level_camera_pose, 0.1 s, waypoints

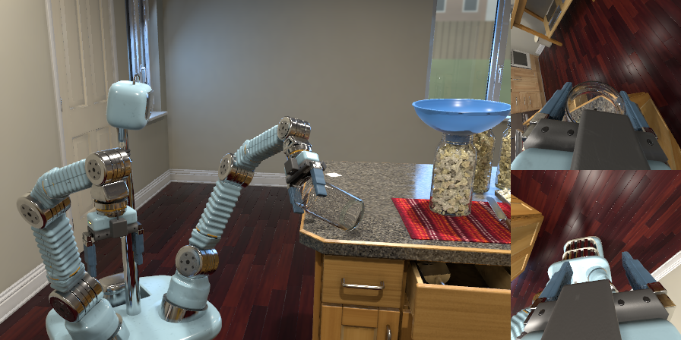R -309 460 965, 0 100 0, -81 0 -59, 94. L 139 372 1150, 14 69 -71, -51 66 55, 86. Camera 1382, 0 25 97, 100 0 0
R423615491500600500419500441094 L535593537514569429449566555086

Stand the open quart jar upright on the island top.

L534590538515564424443568546072
